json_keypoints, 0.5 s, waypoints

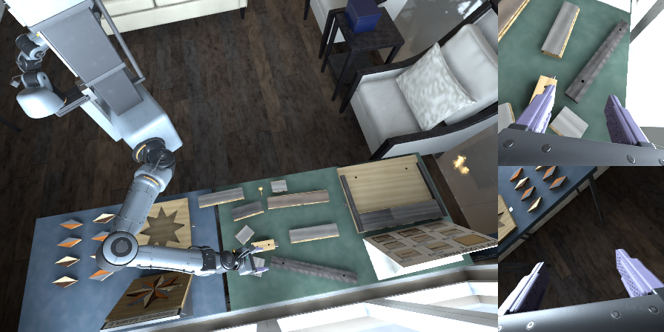R 293 -435 342, 35 45 -82, 56 -80 -20, 94. L -51 727 178, -59 36 -72, 42 90 11, 70. Base. Camera 15 786 1331, -23 -34 -91, -77 64 -4
{"right": {"points": [251.1, -490.0, 440.2, 261.3, -389.8, 353.6, 325.4, -481.2, 330.4]}, "left": {"points": [20.4, 683.4, 264.2, -31.9, 767.4, 182.7, -69.4, 686.3, 172.8]}, "base": [0.0, 0.0, 0.000]}

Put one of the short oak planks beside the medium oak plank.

{"right": {"points": [251.3, -489.7, 440.6, 261.4, -389.5, 354.0, 325.5, -480.9, 330.8]}, "left": {"points": [-7.9, 644.2, 206.3, -91.3, 703.4, 129.1, -99.6, 614.1, 122.0]}, "base": [0.0, 0.1, 0.000]}
